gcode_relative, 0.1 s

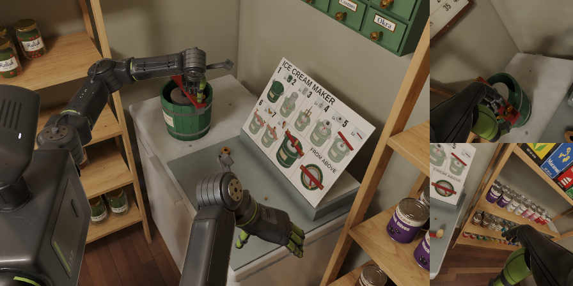R 522 -54 1147, 0 0 -100, 100 0 0, 96, tips 15 -12 123, 21 106 124, 4 106 125, -13 107 122, -28 104 102. L 399 576 1080, 0 0 -100, 4 -100 0, 31, tips 15 -24 124, 21 -68 126, 4 -71 125, -13 -68 122, -28 -68 110. Base. Camera 384 -481 1852, 5 72 -69, 100 -7 0

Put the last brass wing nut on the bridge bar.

T1 G91 G1 X0.3 Y0.7 Z-0.1
T2 G91 G1 X-3.5 Y2.5 Z-0.3 A0.0 B0.0 C-0.3 S48.2
T2 M100 (ring) -0.5 -1.2 0.4
